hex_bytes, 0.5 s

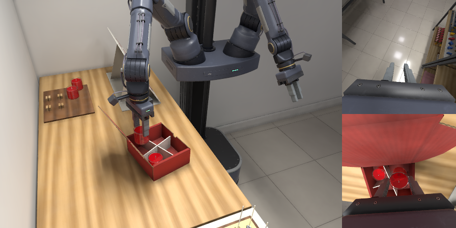R -102 595 756, 0 100 0, -58 0 82, 53. L 510 576 937, 36 82 -44, -78 0 -63, 26. Base. Camera 726, 0 58 82, 100 0 0

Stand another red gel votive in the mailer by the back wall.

83D80AB4F800800800A387FE7FE7FC800800800C3F800800800
